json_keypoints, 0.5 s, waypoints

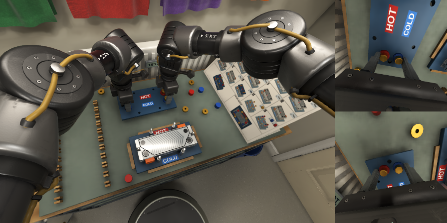R 628 -111 62, 0 0 -100, -100 1 0, 70. L 630 58 63, 0 0 -100, -100 1 0, 60. Base. Camera 267 73 638, 42 -25 -87, -32 -94 12
{"right": {"points": [628.8, -110.8, 182.3, 673.2, -111.0, 62.2, 583.6, -110.1, 62.5]}, "left": {"points": [630.0, 58.3, 183.3, 590.2, 58.8, 63.3, 669.9, 57.9, 63.3]}, "base": [0.0, 0.0, 0.000]}

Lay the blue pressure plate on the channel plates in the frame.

{"right": {"points": [628.0, -110.4, 217.3, 663.5, -110.9, 97.5, 593.3, -110.2, 97.2]}, "left": {"points": [631.0, 58.5, 218.3, 595.1, 58.4, 98.5, 665.0, 58.3, 98.0]}, "base": [0.1, 0.0, 0.000]}
